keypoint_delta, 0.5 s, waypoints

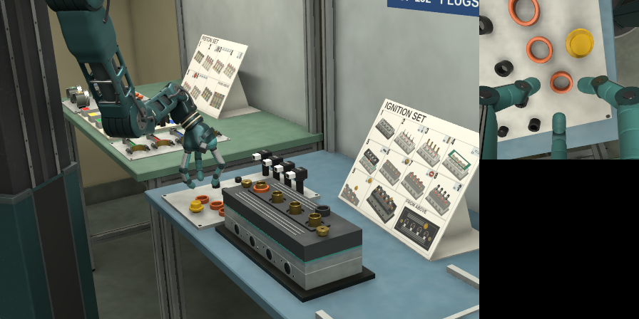R -142 648 1728, 0 100 -1, -95 0 32, 52, tips 0 -35 152, 30 17 153, -30 17 152. Base. Camera 715, -2 33 95, 100 6 0

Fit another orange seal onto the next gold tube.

R496513506494500500502499498t500501500i499500500m501500500 B500500500
